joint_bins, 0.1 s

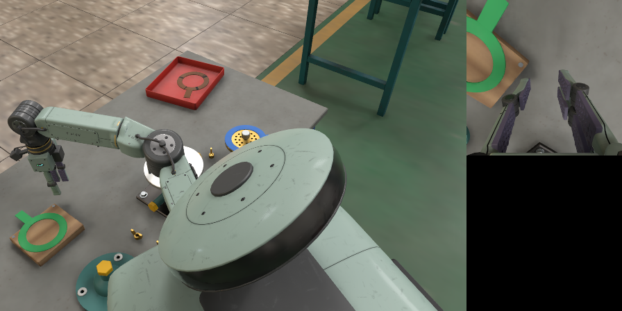R joints 12 106 -93 64 -74 95 -14, 818 222 79, -1 -1 -100, 91 -41 0, 40. Torso joints 592. Base. Camera -135 164 1004, 62 -34 -71, -48 -88 0

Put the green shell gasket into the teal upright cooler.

113 127 124 116 129 128 162 85 128 128 128 128
